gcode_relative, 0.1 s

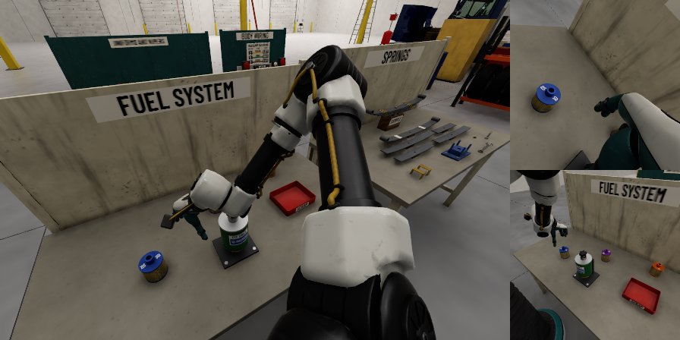R 426 -264 309, 0 0 -100, 100 0 0, 96, tips 15 -12 123, 23 106 124, 6 106 125, -10 40 66, -21 39 60. Base. Camera 42 -74 806, 48 -64 -60, -80 -60 0

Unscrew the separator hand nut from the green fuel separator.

G91 G1 X-0.3 Y-0.6 Z0.0
M100 (base) -7.3 -17.0 1.2
